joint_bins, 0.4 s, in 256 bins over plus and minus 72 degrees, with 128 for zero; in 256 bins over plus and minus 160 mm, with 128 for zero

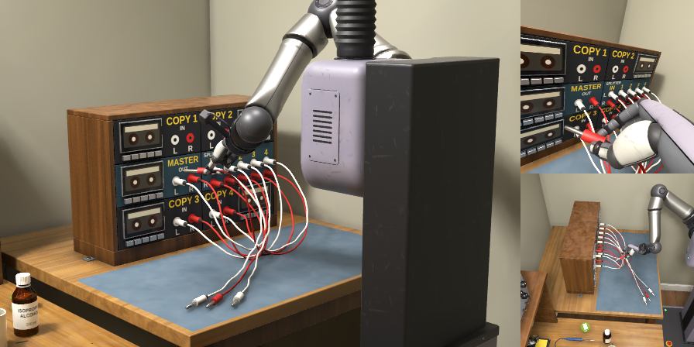R joints 126 17 45 132 48 84 9, 471 -36 1023, 59 28 -76, 56 -82 14, 2, tips 14 28 104, 13 48 106, 6 38 53, -9 36 47. Torso joints 824. Base. Camera -802 1023 1334, 71 -68 -19, -69 -72 0

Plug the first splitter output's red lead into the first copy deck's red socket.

128 126 130 98 152 144 122 0 128 128 128 128 128 128 128 128 128 128 128 128 129 128 128 128
